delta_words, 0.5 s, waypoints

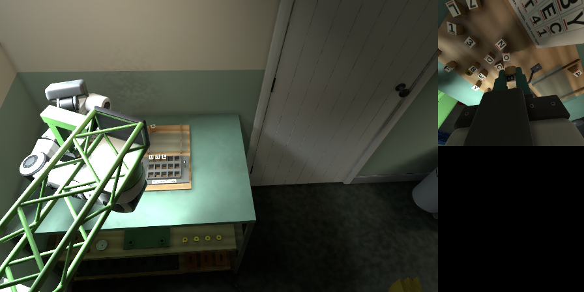R -431 1136 890, 0 100 0, 40 0 92, 23. Base. Camera 1266, 4 79 61, 100 -6 0

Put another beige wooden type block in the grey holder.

R right 85 down 6 near 8 cw 54 close 23 B500500500
